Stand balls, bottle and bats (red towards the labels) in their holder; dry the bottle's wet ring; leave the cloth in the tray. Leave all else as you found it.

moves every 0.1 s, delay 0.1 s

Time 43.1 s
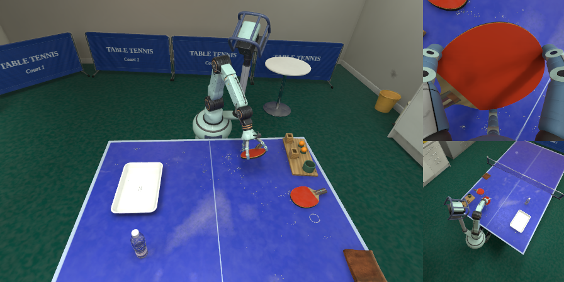C540 R568743511524585453403520487142t500413643i573541645m427541645e519646607

Rm529478507 B496502496
B487507483
B474513465
B462520449
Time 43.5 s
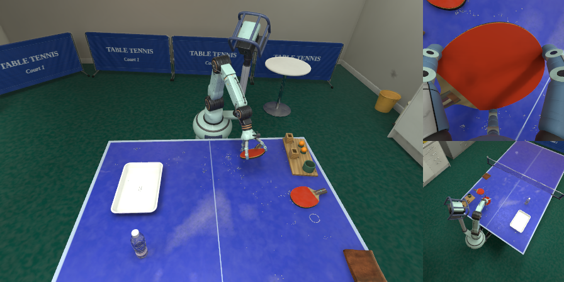C540 R566743512523585453403521489142t500413643i573541645m427541645e520646609

B455524440
Rt500526507i474483507m528478507 B454525438
R500500500 B458523443
B467519453
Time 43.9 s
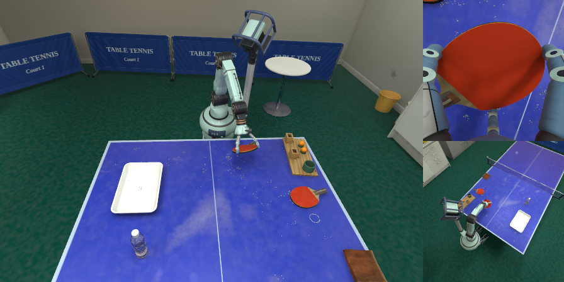C540 R557743522516585450402521503142t500413643i573541645m427541645e525646626

B478513468
B491505487
B497502496
Rt500527507i475483507 B496502495
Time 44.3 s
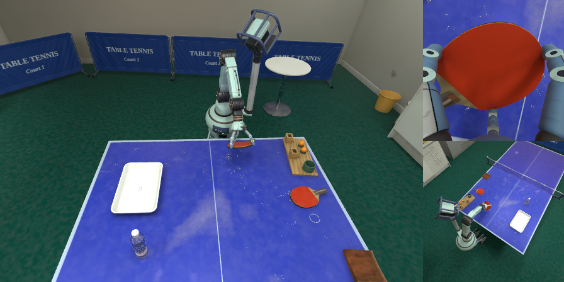C540 R550743531510585448403520515142t500413643i573541645m427541645e530646636

B490505489
B484509483
B479512478
B476515474
